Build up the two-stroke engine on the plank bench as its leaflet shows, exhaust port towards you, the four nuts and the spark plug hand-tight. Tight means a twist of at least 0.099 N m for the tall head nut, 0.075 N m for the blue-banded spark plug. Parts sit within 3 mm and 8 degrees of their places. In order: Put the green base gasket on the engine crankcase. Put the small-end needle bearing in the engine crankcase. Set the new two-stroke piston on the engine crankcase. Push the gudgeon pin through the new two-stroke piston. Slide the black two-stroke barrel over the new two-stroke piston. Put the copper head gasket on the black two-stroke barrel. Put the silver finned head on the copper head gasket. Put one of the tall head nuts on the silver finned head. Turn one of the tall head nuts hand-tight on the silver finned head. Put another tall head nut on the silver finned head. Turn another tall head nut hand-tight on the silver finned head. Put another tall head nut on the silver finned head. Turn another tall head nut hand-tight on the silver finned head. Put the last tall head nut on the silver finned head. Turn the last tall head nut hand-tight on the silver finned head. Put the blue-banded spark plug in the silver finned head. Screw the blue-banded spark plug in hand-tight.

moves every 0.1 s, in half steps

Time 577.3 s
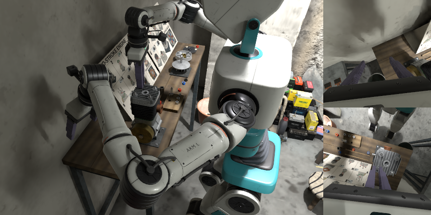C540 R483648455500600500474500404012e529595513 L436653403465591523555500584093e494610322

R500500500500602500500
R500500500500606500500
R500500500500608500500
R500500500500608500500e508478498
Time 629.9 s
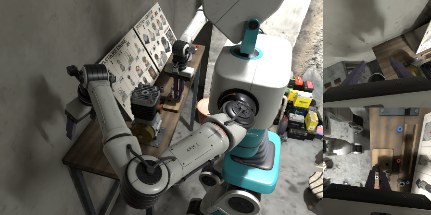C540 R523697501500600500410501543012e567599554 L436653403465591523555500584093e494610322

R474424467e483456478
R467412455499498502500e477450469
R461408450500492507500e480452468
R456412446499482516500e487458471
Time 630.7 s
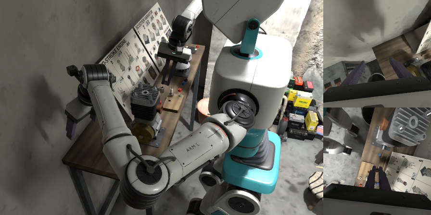C540 R506662480475597498403475508012e563582544 L436653403465591523555500584093e494610323

R455438451518430528500
R456438449522428521500e481476469
R456438446525428513500
R457440445528428508500
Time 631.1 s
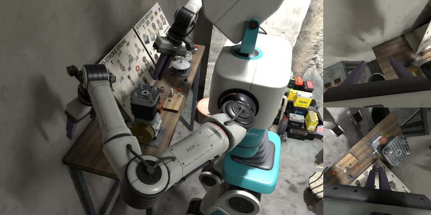C540 R496648469461592495420464452012e559577538 L436653403465591523555500584093e494610322

R456448442530426505500
R455452439531426500500
R458458439528428494500
R460466440526428485500
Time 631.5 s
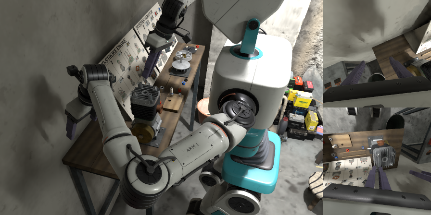C540 R487637456466594495459480411012e547576525 L436653403465591523555500584093e494610323

R462480443524430477500
R467494447521434471500
R475512456515444469500
R482524468511456471500
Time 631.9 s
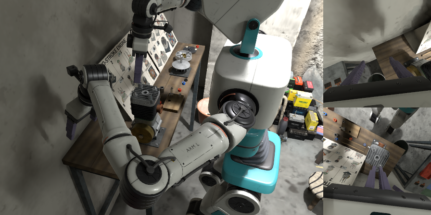C540 R480635444490599497505498400012e533581504 L436653403465591523555500584093e494610323

R488530481507470481500
R493530489504484490500
R498522496502494497500
R500514500
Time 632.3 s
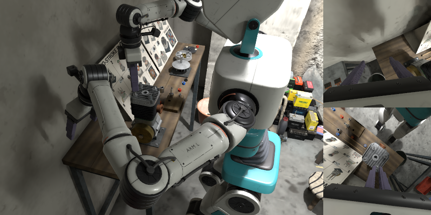C540 R479641441500600500520500402012e528586496 L436653403465591523555500584093e494610323

hold
hold
hold
R500502500
R499506502498498499500e502496504
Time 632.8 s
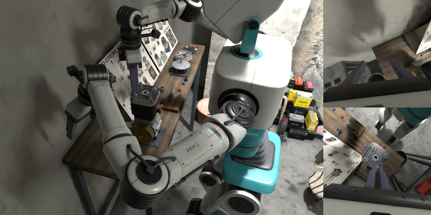C540 R479642441500600500520500402012e528586496 L436653403465591523555500584093e494610322

R499512502
R499512502
R500512500
R500508500
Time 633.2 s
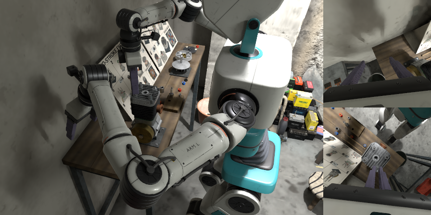C540 R478645442501600500520499402012e528587497 L436653403465591523555500584093e494610322

hold
hold
hold
R500504500
R500508500
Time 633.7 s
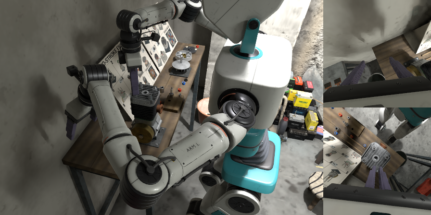C540 R478646442501600500520500402012e528587497 L436653403465591523555500584093e494610322

hold
hold
R500504500500544500500
R500504500500590500500
